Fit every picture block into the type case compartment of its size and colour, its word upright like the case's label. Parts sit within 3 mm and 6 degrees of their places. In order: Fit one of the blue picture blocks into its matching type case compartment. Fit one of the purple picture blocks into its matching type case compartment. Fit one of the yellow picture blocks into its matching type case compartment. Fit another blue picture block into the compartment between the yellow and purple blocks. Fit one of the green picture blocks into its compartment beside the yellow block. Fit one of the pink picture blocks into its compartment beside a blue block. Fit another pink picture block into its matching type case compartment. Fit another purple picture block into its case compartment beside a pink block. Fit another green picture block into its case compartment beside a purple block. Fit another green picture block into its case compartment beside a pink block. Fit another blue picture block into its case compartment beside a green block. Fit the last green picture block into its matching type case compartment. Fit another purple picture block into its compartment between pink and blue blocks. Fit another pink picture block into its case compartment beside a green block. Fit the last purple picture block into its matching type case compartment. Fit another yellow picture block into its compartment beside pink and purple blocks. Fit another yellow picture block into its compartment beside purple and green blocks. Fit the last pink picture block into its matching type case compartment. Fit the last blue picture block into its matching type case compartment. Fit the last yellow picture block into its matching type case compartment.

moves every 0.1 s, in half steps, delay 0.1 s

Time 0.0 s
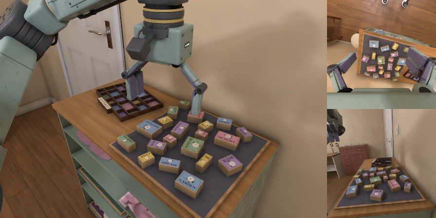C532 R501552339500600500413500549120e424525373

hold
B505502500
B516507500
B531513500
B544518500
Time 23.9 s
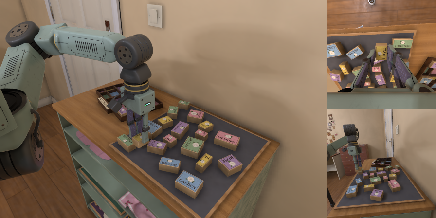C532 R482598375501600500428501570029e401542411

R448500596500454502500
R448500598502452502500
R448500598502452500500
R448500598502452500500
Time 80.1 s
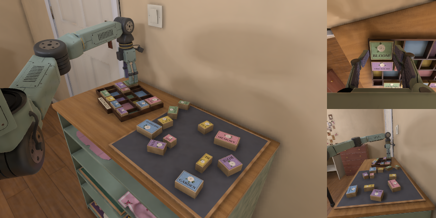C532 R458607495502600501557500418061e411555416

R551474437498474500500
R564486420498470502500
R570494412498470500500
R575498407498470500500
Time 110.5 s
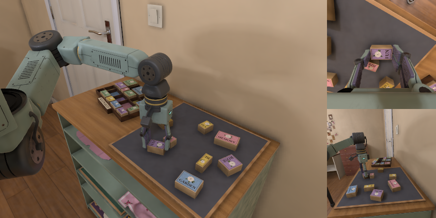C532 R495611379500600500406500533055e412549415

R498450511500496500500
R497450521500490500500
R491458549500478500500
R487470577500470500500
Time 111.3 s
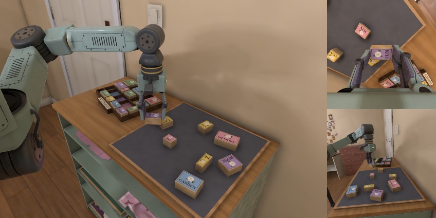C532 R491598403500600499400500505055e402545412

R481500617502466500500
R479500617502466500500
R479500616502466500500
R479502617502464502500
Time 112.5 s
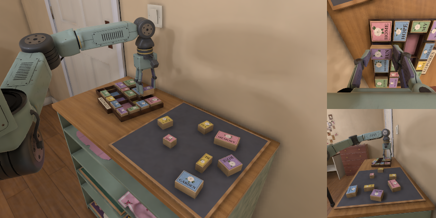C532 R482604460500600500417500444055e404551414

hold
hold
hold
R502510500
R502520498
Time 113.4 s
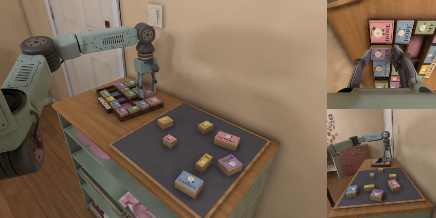C532 R482609460500600500417500444055e404554415

R500516500
R500514500500500500510
R500508500500500500508
R500502500
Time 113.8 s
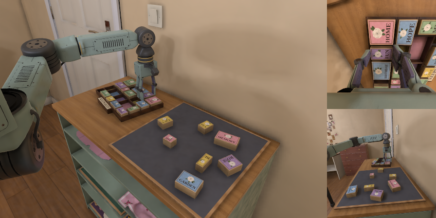C532 R482612460500600500417500443056e404555415

hold
R500496500
R500482500
R502466498500500500478
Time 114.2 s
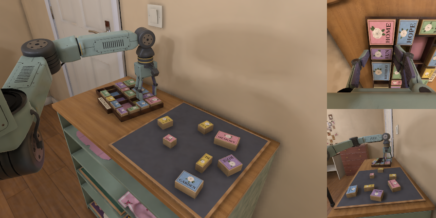C532 R482612460500600500418500443063e404555415

R504456491
R506458480500498500500
R515464456500496500500
R523472431500494500500
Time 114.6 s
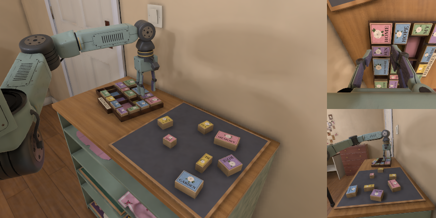C532 R482604458500600500418500443045e404551414

R531484409500492500500
R532494398500490500500
R533500394498490500500
R535500394498492500500
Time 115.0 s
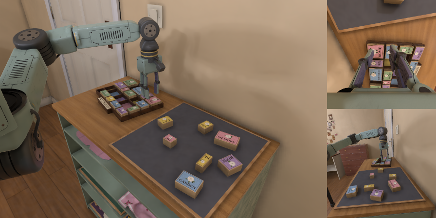C532 R488600441500600501421501439041e402547412

R537500393498492500500
R535498394498492500500
R533500394498492500500
R536500395498492500500e535504509
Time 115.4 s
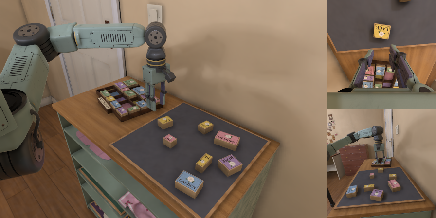C532 R495600419500600501425500434041e405543412

R536506397498492498500e540512512
R536512397498492498500e545506508
R529516409500492500500
R522516427500494500500
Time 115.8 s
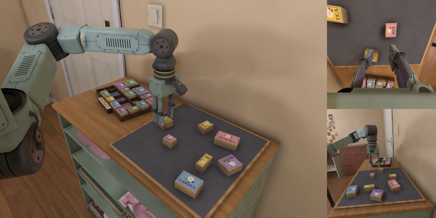C532 R502601397500600500429500430041e413543413

R516516453498496500500
R509516475
R502512491498498500500
R502506498
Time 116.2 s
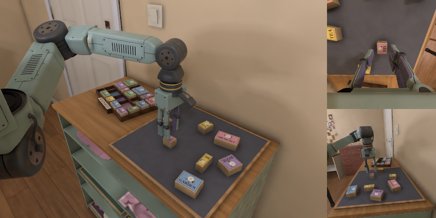C532 R505605386500600500431500427041e420542413

R500502500
hold
hold
hold
R500512500
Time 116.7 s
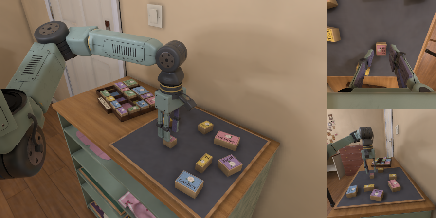C532 R505606386500600500432500427041e419542413

R500522500
R500526500
R500522500
R500514500
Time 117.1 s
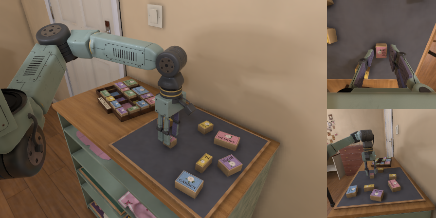C532 R505610386500600500432500427041e420544414

R500508500
hold
hold
R500500500500500498478
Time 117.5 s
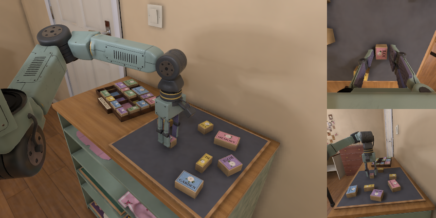C532 R505611386500600500432500427041e420545414

hold
hold
hold
hold
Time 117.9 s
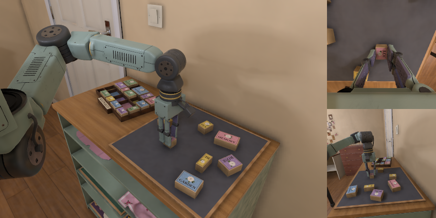C532 R505611386500600500432500427030e419545414

hold
R500498500
R500482500
R500462502
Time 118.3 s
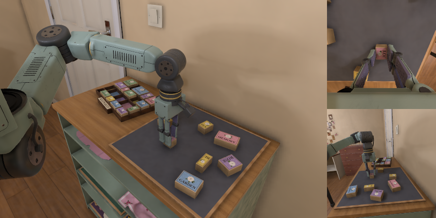C532 R505611386500600500432500427029e419545414

R495450507500502500500
R485450516
R469458534500504502500
R451466554500504502500
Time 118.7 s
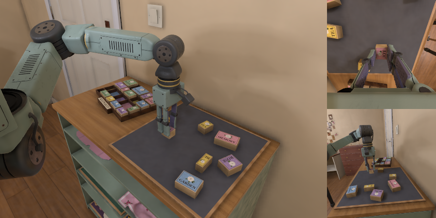C532 R504601388501600500431500428029e417542413

R438482569500504500500
R431496577500504500500
R428500582500506500500
R430500579500506502500
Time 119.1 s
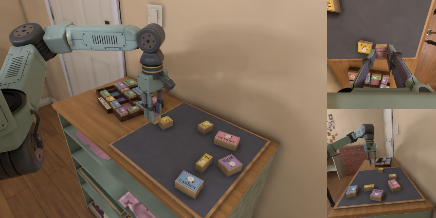C532 R491598403501600500428500430029e402543411

R428500582500506502500
R428502582
R426502582500504500500
R426500580502506502500
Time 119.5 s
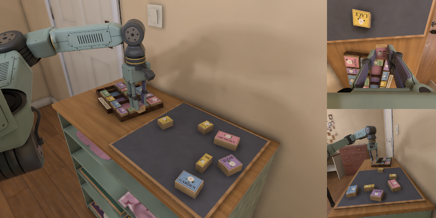C532 R476598420500600499426500433029e388548408

R426500582502506502500
R428500580502504502500
R428500582500504500500
R428500582500506500500
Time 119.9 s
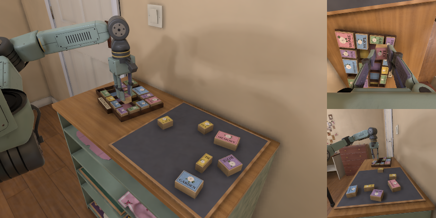C532 R461598437500600500423500436029e379552405

R430500581
R428500582502504502500
R428500580502506502500
R426502582502506502500
